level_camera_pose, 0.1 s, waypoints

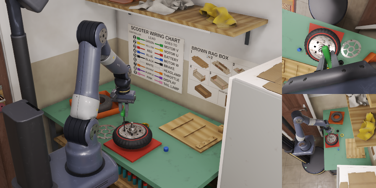R -91 877 1510, 0 100 0, -98 0 21, 15. Base. Camera 1060, 0 45 89, 100 1 0
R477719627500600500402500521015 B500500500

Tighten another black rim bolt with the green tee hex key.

R477720627501600500402500521000 B501500500
